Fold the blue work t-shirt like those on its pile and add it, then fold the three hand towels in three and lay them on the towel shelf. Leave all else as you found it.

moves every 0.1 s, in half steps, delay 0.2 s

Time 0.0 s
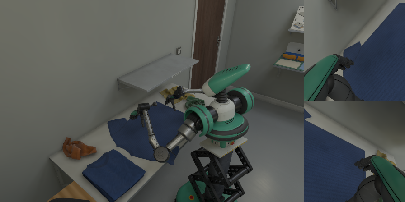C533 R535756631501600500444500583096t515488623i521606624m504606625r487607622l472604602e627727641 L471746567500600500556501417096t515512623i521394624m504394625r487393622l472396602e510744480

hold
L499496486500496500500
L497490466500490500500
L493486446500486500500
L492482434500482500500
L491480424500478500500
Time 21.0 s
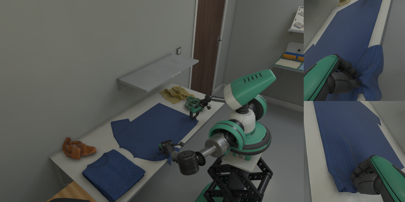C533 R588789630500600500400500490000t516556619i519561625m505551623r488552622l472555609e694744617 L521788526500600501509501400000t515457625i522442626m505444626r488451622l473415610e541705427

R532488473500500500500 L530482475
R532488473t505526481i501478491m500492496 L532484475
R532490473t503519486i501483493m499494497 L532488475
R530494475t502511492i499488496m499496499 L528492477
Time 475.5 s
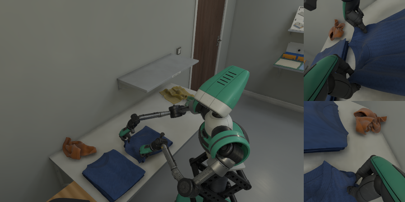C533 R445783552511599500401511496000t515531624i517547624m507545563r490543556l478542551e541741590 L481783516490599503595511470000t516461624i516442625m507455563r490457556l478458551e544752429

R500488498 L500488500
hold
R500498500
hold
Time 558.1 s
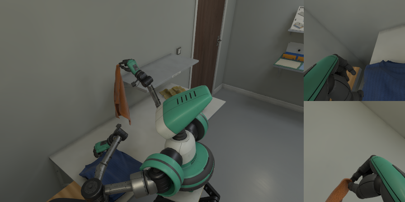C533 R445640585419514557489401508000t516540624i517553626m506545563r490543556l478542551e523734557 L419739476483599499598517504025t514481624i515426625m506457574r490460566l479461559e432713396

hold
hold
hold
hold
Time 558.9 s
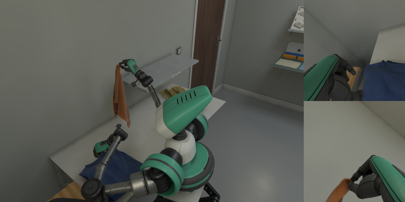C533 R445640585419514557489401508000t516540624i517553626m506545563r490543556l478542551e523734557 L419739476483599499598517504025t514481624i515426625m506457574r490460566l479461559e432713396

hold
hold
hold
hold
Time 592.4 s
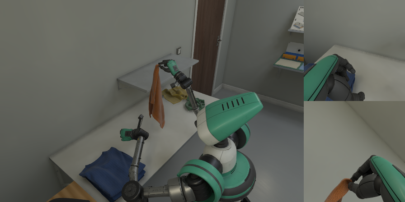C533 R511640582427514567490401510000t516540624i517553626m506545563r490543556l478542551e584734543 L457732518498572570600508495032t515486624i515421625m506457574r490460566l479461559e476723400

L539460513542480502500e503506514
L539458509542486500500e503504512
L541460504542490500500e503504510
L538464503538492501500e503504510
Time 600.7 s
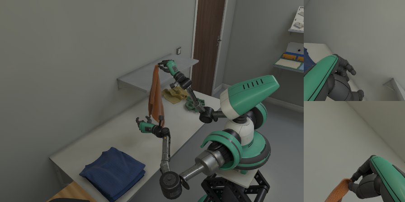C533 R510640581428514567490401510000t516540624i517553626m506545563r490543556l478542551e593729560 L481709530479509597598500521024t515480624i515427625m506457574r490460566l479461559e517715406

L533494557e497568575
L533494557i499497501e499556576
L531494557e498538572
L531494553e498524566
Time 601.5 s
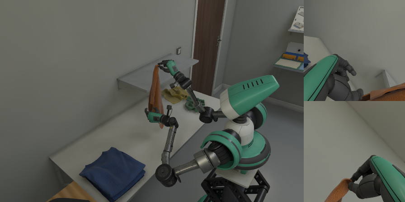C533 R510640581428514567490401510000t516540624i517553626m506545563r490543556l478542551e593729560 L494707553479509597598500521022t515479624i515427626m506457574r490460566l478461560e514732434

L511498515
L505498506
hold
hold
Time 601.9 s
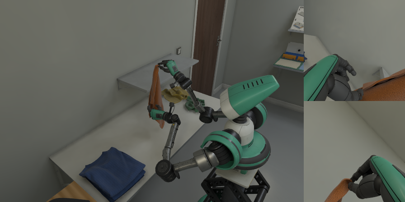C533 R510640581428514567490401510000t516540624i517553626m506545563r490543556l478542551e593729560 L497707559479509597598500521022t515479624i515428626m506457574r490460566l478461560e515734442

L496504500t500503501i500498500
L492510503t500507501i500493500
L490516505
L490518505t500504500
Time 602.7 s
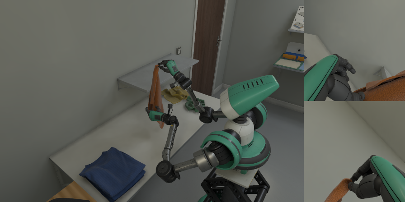C533 R510640581428514567490401510000t516540624i517553626m506545563r490543556l478542551e593729560 L495711561479509597598500521032t515485625i515421626m506457574r490460566l478461560e515735442

L491514509
L493510509
L499506514
L504504522
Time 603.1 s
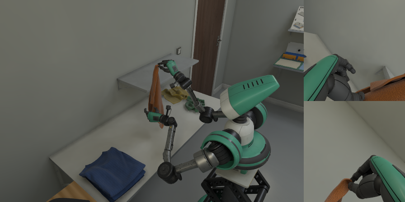C533 R510640581428514567490401510000t516540624i517553626m506545563r490543556l478542551e593728560 L492714563479509597598500521032t515485625i515421626m506457574r490460566l478461560e518739443

L510502527
L514504527
L518502524
L518500520
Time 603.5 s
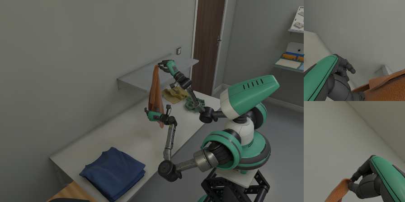C533 R510640581428514567490401510000t516540624i517553626m506545563r490543556l478542551e593728560 L494716568479509597598500521032t515485625i515421626m506457574r490460566l478461560e519740448

L516498517
L513498515e502498518
L513496515e499496516
L513496515
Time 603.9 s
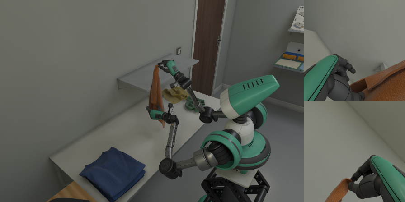C533 R510640581428514567490401510000t516540624i517553626m506545563r490543556l478542551e593728560 L497716572479509597598500521032t515485625i515421626m506457574r490460566l478461560e520741452

L511498511
L509498509
hold
L502498502
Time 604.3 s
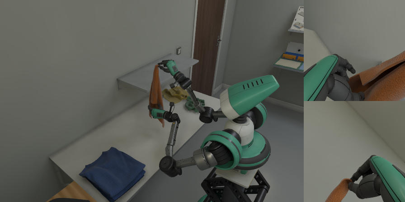C533 R510640581428514567490401510000t516540624i517553626m506545563r490543556l478542551e593729560 L499715574479509597598500521032t515485625i515421626m506457574r490460566l478461560e520741455

hold
hold
hold
hold
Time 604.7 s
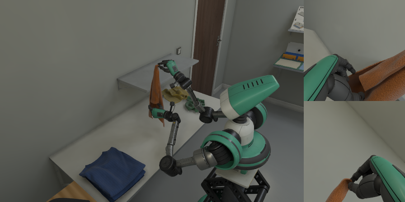C533 R510640581428514567490401510000t516540624i517553626m506545563r490543556l478542551e593729560 L499715575479509597598500521032t515485625i515421626m506457574r490460566l478461560e521741456

hold
hold
hold
hold
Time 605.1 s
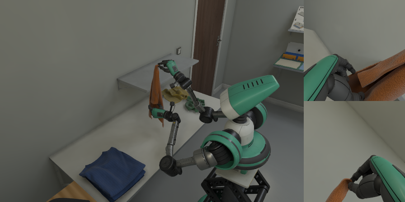C533 R510640581428514567490401510000t516540624i517553626m506545563r490543556l478542551e593729560 L499715575479509597598500521032t515485625i515421626m506457574r490460566l478461560e521741456

hold
hold
hold
hold
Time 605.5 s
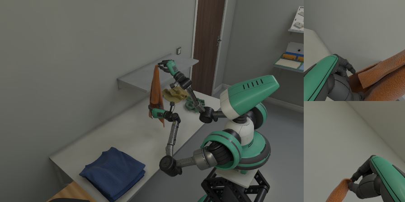C533 R510640581428514567490401510000t516540624i517553626m506545563r490543556l478542551e593729560 L499715575479509597598500521032t515485625i515421626m506457574r490460566l478461560e521741456

hold
hold
hold
hold
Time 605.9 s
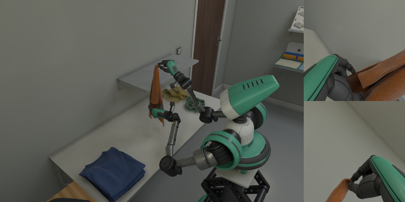C533 R510640581428514567490401510000t516540624i517553626m506545563r490543556l478542551e593729560 L499715575479509597598500521032t515485625i515421626m506457574r490460566l478461560e521741456

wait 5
L502496500
L502494502
L504490504
L504488504
L504486504
L502484504
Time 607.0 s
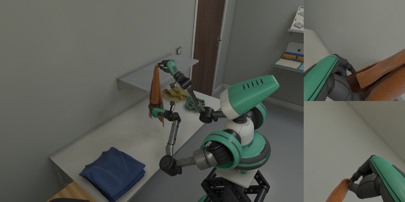C533 R510640581428514567490401510000t516540624i517553626m506545563r490543556l478542551e593729560 L500714576479509597598500521032t515485625i515421626m506457574r490460566l478461560e521740457

L502484502
L500482500
L500480500
L500478500e492488505
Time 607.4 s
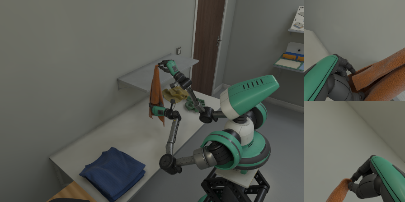C533 R510640581428514567490401510000t516540624i517553626m506545563r490543556l478542551e593729560 L500711576479509597598500521032t515485625i515421626m506457574r490460566l478461560e521740458

L502478500e492488503
L500482498e496490502
L500488496
L498494496
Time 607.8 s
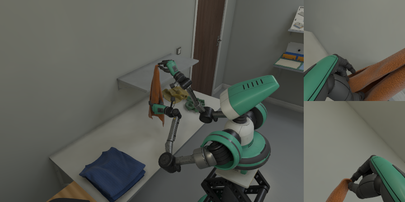C533 R510640581428514567490401510000t516540624i517553626m506545563r490543556l478542551e593729560 L500707576479509597598500521032t515485625i515421626m506457574r490460566l478461560e520737459

L495498492
L491498491
L491498489
L491498489
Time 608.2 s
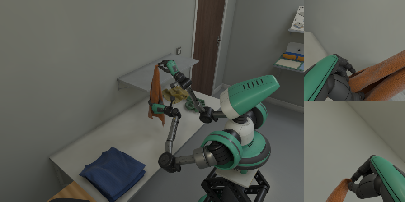C533 R510640581428514567490401510000t516540624i517553626m506545563r490543556l478542551e593728560 L499706575479509597598500521032t515485625i515421626m506457574r490460566l478461560e519737459

L493500489
L493500491
L495500494
hold
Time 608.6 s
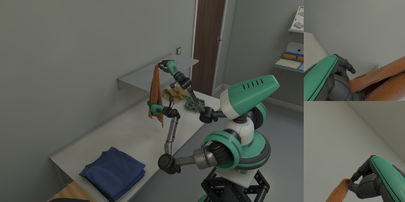C533 R510640581428514567490401510000t516540624i517553626m506545563r490543556l478542551e593728560 L498706573479509597598500521032t515485625i515421626m506457574r490460566l478461560e519737456

hold
hold
hold
hold
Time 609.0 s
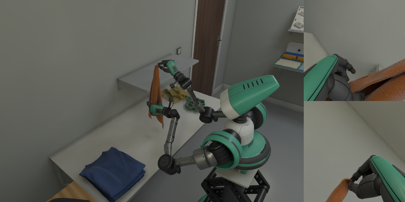C533 R510640581428514567490401510000t516540624i517553626m506545563r490543556l478542551e593728560 L497706572479509597598500521032t515485625i515421626m506457574r490460566l478461560e518737456

hold
hold
hold
hold
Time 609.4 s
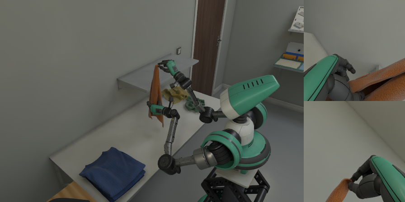C533 R510640581428514567490401510000t516540624i517553626m506545563r490543556l478542551e593728560 L497706572479509597598500521032t515485625i515421626m506457574r490460566l478461560e518737456

hold
hold
hold
hold
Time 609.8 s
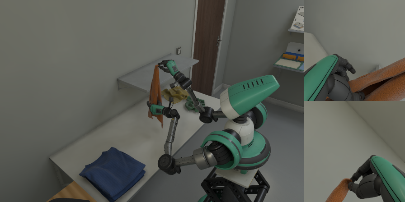C533 R510640581428514567490401510000t516540624i517553626m506545563r490543556l478542551e593728560 L497706572479509597598500521032t515485625i515421626m506457574r490460566l478461560e518737456

hold
hold
hold
hold
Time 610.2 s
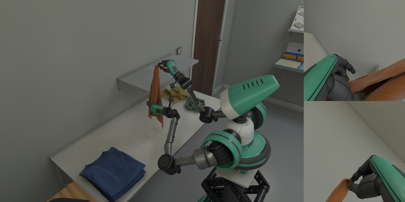C533 R510640581428514567490401510000t516540624i517553626m506545563r490543556l478542551e593728560 L497705572479509597598500521032t515485625i515421626m506457574r490460566l478461560e518737456

hold
hold
hold
hold
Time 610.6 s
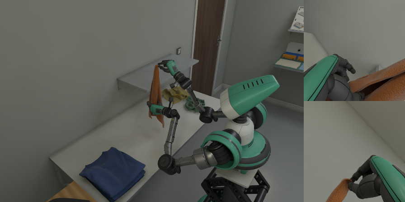C533 R510640581428514567490401510000t516540624i517553626m506545563r490543556l478542551e593728560 L497706572479509597598500521032t515485625i515421626m506457574r490460566l478461560e518737456

hold
hold
hold
hold
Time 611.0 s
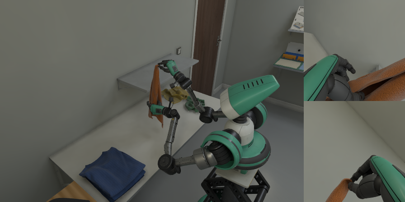C533 R510640581428514567490401510000t516540624i517553626m506545563r490543556l478542551e593728560 L497706572479509597598500521032t515485625i515421626m506457574r490460566l478461560e518737456

hold
hold
hold
hold
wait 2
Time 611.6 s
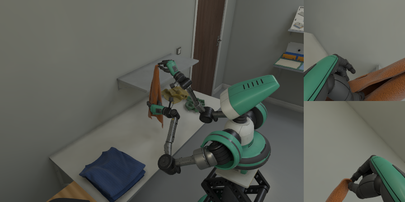C533 R510640581428514567490401510000t516540624i517553626m506545563r490543556l478542551e593728560 L497706572479509597598500521032t515485625i515421626m506457574r490460566l478461560e518737456

hold
hold
hold
hold
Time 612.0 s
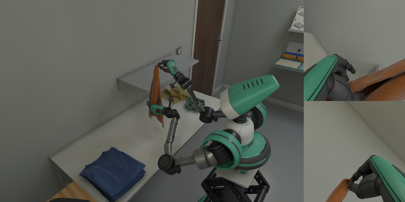C533 R510640581428514567490401510000t516540624i517553626m506545563r490543556l478542551e593728560 L497706572479509597598500521032t515485625i515421626m506457574r490460566l478461560e518737456

hold
hold
hold
hold
hold
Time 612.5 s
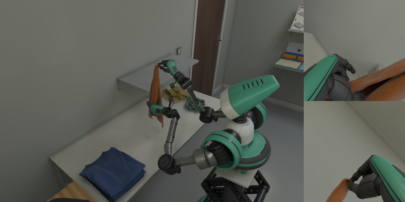C533 R510640581428514567490401510000t516540624i517553626m506545563r490543556l478542551e593728560 L497706572479509597598500521032t515485625i515421626m506457574r490460566l478461560e518737456

hold
L502498498504494502500
L504498496506488503500
L504500496508482503500
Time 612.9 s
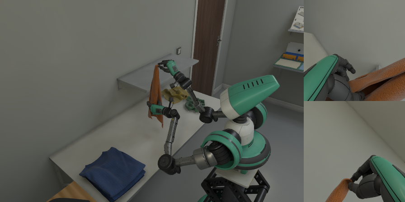C533 R510640581428514567490401510000t516540624i517553626m506545563r490543556l478542551e593728560 L497705572478509597598500522032t515485625i515421626m506457574r490460566l478461560e518737456

L504500496508478505500e510508525
L506500495510474505500
L506500495512472505500
L506500495512472505500
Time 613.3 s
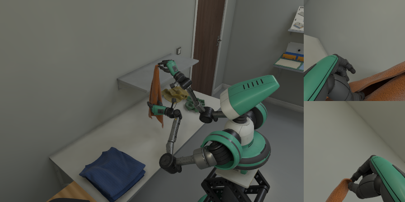C533 R510640581428514567490401510000t516540624i517553626m506545563r490543556l478542551e593729560 L497705571465502594594502535032t515485625i515421626m506457574r490460566l478461560e521739459

L505500493513472507500
L505498493511472507500
L504500496510474505500e533516537
L504500498508480503500
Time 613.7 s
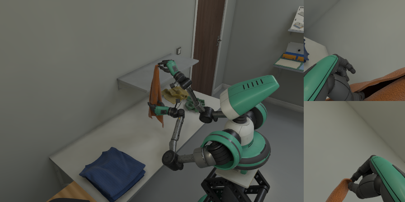C533 R510640581428514567490401510000t516540624i517553626m506545563r490543556l478542551e593729560 L498705570448492585585501553032t515485625i515421626m506457574r490460566l478461560e525741467

L504500498506484503500
L502498498504490504500
hold
hold
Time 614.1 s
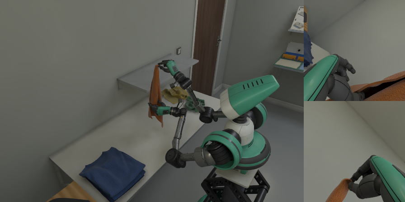C533 R510640581428514567490401510000t516540624i517553626m506545563r490543556l478542551e593729560 L498705569436486576577500564032t515485625i515421626m506457574r490460566l478461560e530743473

hold
hold
hold
hold
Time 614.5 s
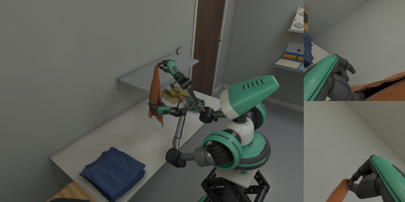C533 R510640581428514567490401510000t516540624i517553626m506545563r490543556l478542551e593729560 L498705569436486576576500565032t515485625i515421626m506457574r490460566l478461560e530743473

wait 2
L502498502t500494500i500505500
L504500502t500493500
L504500504i500506500
L504500504t500495500i500506500
L504498504t500495500i500506500
L506500501i500506500
